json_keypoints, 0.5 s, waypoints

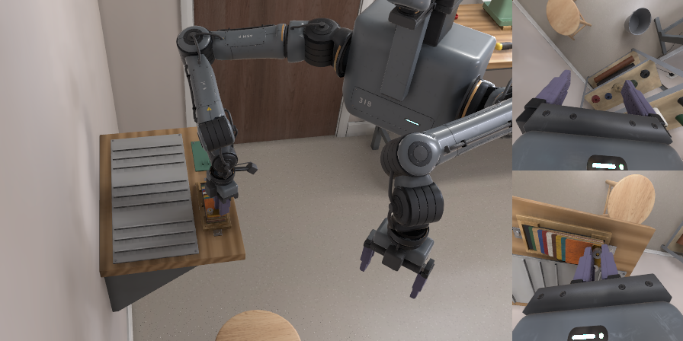R 389 -319 64, 0 0 -100, 40 92 0, 17. L 584 219 412, 0 0 -100, 0 100 0, 94. Base. Camera 1282 328 1331, -60 -37 -71, -56 83 5
{"right": {"points": [388.8, -319.2, 183.6, 381.2, -336.3, 63.6, 395.9, -302.5, 63.6]}, "left": {"points": [584.4, 219.5, 532.4, 584.2, 276.5, 412.4, 584.3, 162.5, 412.4]}, "base": [0.0, 0.0, 0.000]}

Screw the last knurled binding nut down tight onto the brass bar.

{"right": {"points": [388.7, -319.2, 188.1, 384.8, -345.1, 68.2, 392.3, -293.7, 68.0]}, "left": {"points": [584.4, 219.4, 532.4, 584.2, 276.4, 412.4, 584.3, 162.4, 412.5]}, "base": [-0.2, 0.0, 0.000]}
